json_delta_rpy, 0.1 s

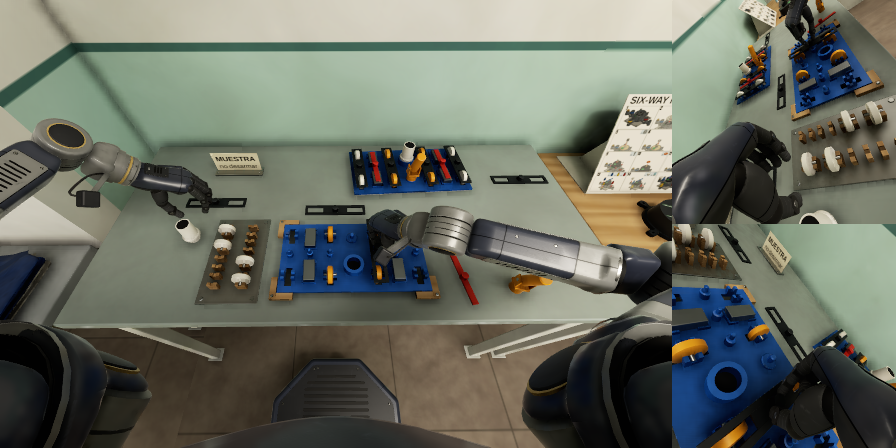R 421 -103 903, 1 2 -100, 86 51 2, 5, tips 15 32 125, 16 60 126, 6 44 65, -10 42 58, -21 41 53. L 476 346 972, 0 0 -100, -36 93 0, 40, tips 15 -19 124, 21 -74 125, 4 -74 125, -13 -75 121, -28 -77 110. Base. Head 0 55. Camera 106 1 1446, 57 0 -82, 0 -100 0

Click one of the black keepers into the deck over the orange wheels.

{"right": {"position": {"x": -0.1, "y": 0.0, "z": -2.6}, "grip": 0.00}, "left": {"grip": 0.42}}
